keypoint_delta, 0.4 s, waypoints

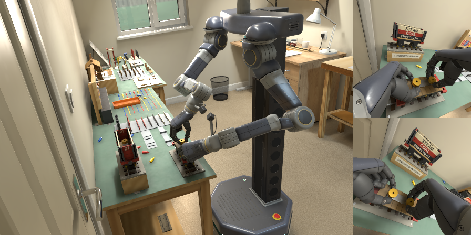R -48 623 1059, 0 100 0, -98 0 -19, 17, tips 15 29 124, 24 60 125, 6 61 125, -10 42 56, -22 42 51. L -29 638 995, -25 63 74, 95 2 31, 9, tips 20 -28 124, 18 -62 124, 6 -43 72, -10 -41 64, -22 -39 58. Base. Camera 719, -5 43 90, 99 11 0

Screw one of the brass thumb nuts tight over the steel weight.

R500501500486499497515499503t500512497i499494498m499490496r500500500l500500500 L499511501509504500500505498t495502500i497495502m500500500r500500500l500500500 B500500500
